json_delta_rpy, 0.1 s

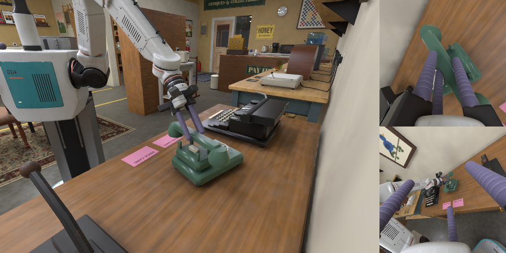R 456 121 447, 40 90 -20, 91 -41 -1, 116. L 526 627 154, 57 31 -76, 8 -94 -33, 39. Camera 1024 517 405, -90 16 -41, 17 99 1

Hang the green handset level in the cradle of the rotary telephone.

{"right": {"position": {"x": -0.7, "y": -0.6, "z": 0.3}}, "left": {"position": {"x": -0.6, "y": 0.4, "z": 0.3}, "grip": 0.25}}
